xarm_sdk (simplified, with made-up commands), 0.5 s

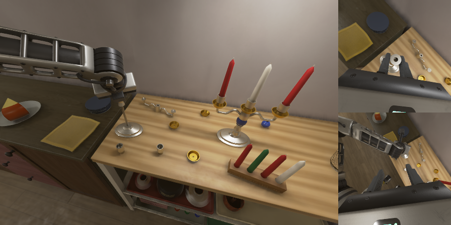R 345 12 484, 32 46 -83, 82 -58 0, 60. L 541 138 187, 59 19 -79, 30 -95 -1, 25. Base. Head -5 43. Camera 123 -7 479, 73 -6 -68, -8 -100 0
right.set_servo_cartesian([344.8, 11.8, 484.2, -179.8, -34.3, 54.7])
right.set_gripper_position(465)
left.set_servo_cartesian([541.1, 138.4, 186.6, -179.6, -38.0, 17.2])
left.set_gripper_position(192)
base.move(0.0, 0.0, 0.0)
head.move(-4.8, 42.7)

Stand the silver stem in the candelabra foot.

right.set_servo_cartesian([344.6, 11.8, 484.3, -179.8, -34.3, 54.7])
right.set_gripper_position(461)
left.set_servo_cartesian([540.8, 139.2, 129.7, -179.7, -38.0, 17.3])
left.set_gripper_position(0)
